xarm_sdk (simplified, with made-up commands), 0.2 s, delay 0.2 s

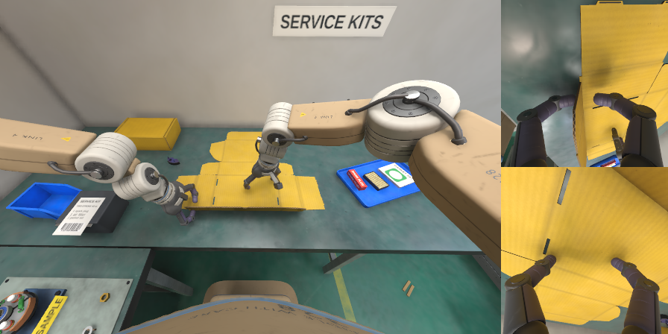R 479 -35 818, 20 9 -98, -41 91 0, 86, tips 0 -53 146, 0 50 145. L 374 187 817, 24 -24 -94, 97 -1 25, 22, tips 0 21 130, 0 -18 131. Base. Head 0 48. Camera 102 2 1326, 67 0 -75, 0 -100 0
right.set_servo_cartesian([478.8, -35.3, 817.6, 179.9, 12.8, -155.5])
right.set_gripper_position(581)
right.move_thumb(0.0, -53.0, 145.6)
right.move_index(0.0, 49.9, 145.1)
left.set_servo_cartesian([373.9, 186.8, 816.9, 165.2, 13.5, 86.1])
left.set_gripper_position(148)
left.move_thumb(0.0, 20.7, 130.2)
left.move_index(0.0, -17.9, 130.6)
base.move(0.0, 0.0, 0.0)
head.move(0.1, 48.1)

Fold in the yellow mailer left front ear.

right.set_servo_cartesian([475.6, -37.1, 805.6, 180.2, 12.1, -155.1])
right.set_gripper_position(586)
right.move_thumb(0.0, -52.1, 145.7)
right.move_index(0.0, 50.9, 146.8)
left.set_servo_cartesian([419.6, 177.6, 823.8, 164.9, 11.7, 74.2])
left.set_gripper_position(163)
left.move_index(0.0, -20.4, 130.9)
base.move(-0.1, 0.0, 0.0)
